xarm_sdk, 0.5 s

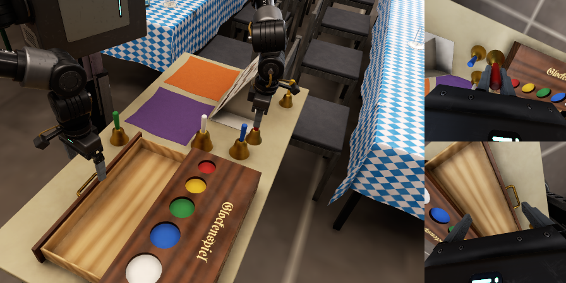R 433 -249 227, 0 0 -100, -98 -18 0, 110. L 613 243 238, 0 0 -100, 50 -86 0, 20. Base. Camera 1059 -464 922, -48 54 -69, 69 72 8
right.set_servo_cartesian([433.5, -248.5, 227.0, 179.9, -0.1, -79.9])
right.set_gripper_position(850)
left.set_servo_cartesian([612.6, 243.3, 238.2, -179.8, 0.2, 30.2])
left.set_gripper_position(151)
base.move(0.0, 0.0, 0.0)

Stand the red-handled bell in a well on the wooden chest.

right.set_servo_cartesian([433.3, -248.4, 227.2, 179.9, -0.1, -79.9])
left.set_servo_cartesian([586.4, 122.2, 243.6, -180.0, 0.3, 30.1])
left.set_gripper_position(0)
base.move(-0.1, 0.0, 0.0)
